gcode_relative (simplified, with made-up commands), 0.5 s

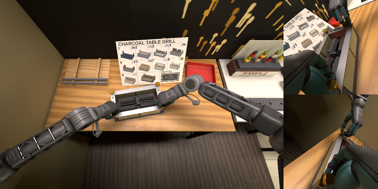R 463 -119 129, -1 2 -100, -19 98 2, 20, tips 15 29 124, 24 64 125, 6 65 125, -10 41 60. L 408 154 130, 2 -1 -100, -75 66 -2, 20, tips 16 -28 124, 23 -63 125, 5 -64 125, -10 -40 61. Base. Head 1 66. Camera 219 1 824, 40 0 -91, 1 -100 0

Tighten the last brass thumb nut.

T1 G91 G1 X-1.5 Y0.5 Z-0.2 A-0.5 B-0.3 C-39.3 S6.0
T1 M100 (ring) 0.0 1.9 -3.2
T2 G91 G1 X0.1 Y0.4 Z0.1 A-0.2 B0.3 C-39.0 S5.2
T2 M100 (ring) 0.0 -1.0 -3.4
